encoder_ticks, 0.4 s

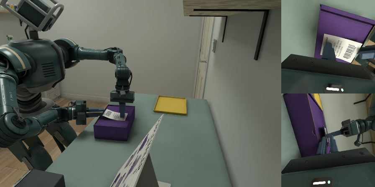R joints 59 44 -115 134 130 73 -165, 384 -53 98, 88 46 -8, 8 1 100, 12. L joints 90 8 -96 77 93 -79 -17, 486 -35 86, 0 -8 -100, -100 -8 0, 0. Torso joints 376. Base. Camera 742 -850 523, -19 92 -35, 98 21 2
2714,2554,738,3573,3527,2883,166,12,3067,2138,951,2922,3102,1145,1859,0,376,0,0,2048

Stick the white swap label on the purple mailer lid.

2795,2734,736,3647,3535,2763,210,12,3062,2138,948,2920,3100,1150,1856,0,375,0,0,2048
